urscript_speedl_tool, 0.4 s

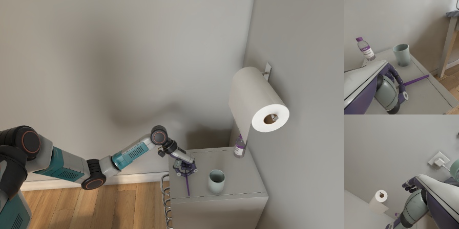R 93 465 118, 2 -6 100, 100 4 -2, 93, tips 15 -10 122, 21 103 119, 4 105 123, -13 105 119, -28 102 98. L 24 815 565, 1 91 -42, -100 0 -4, 0, tips 18 -38 104, 20 -54 103, 7 -34 78, -8 -30 69, -17 -31 62. Camera 1461, -3 63 77, 100 5 0

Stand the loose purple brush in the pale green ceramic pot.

speedl(in_tool([0.000, 0.000, 0.000, 0.00, 0.00, 0.00]), a=5) # right
rq_move(0) # right
set_thumb([0.000, 0.000, 0.000]) # right
set_index([0.000, 0.000, 0.000]) # right
set_middle([0.000, 0.000, 0.000]) # right
set_ring([0.000, 0.000, 0.000]) # right
set_little([0.000, 0.000, 0.000]) # right
speedl(in_tool([0.057, -0.038, -0.114, 0.00, -0.50, 0.16]), a=5) # left
rq_move(255) # left
set_thumb([0.000, 0.000, 0.000]) # left
set_index([0.000, 0.000, 0.000]) # left
set_middle([0.000, 0.000, 0.000]) # left
set_ring([0.000, 0.000, 0.000]) # left
set_little([0.000, 0.000, 0.000]) # left
